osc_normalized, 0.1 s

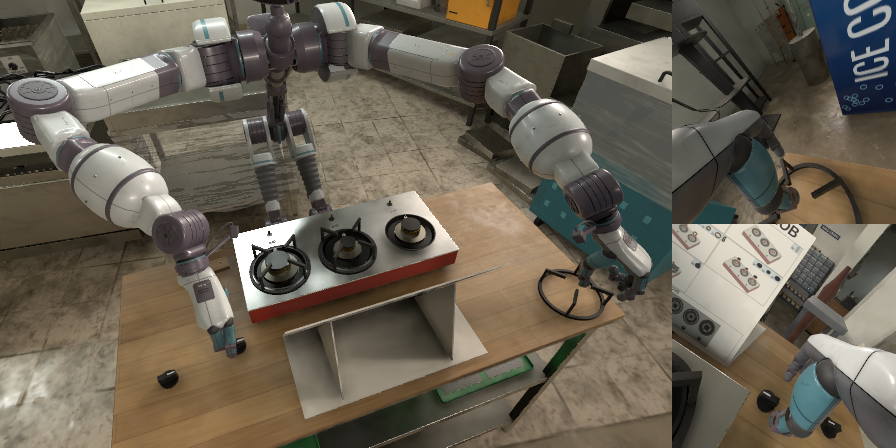R 843 -330 55, 6 0 -100, 100 5 6, 35, tips 21 20 153, 21 96 155, 9 54 92. L 1026 517 61, 0 0 -100, -77 -64 0, 36, tips 22 -19 153, 21 -97 154, 9 -54 93. Base. Camera 1336 -237 817, -68 22 -70, 33 94 -2

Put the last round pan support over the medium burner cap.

[0.000, 0.000, 0.000, 0.000, 0.000, 0.000, 0.42, 0.000, 0.000, 0.000, 0.000, 0.000, 0.000, 0.000, 0.000, 0.000, 0.000, 0.000, 0.000, 0.000, 0.000, 0.000, 0.39, 0.000, 0.000, 0.000, 0.000, 0.000, 0.000, 0.000, 0.000, 0.000, 0.000, 0.000, 0.000]
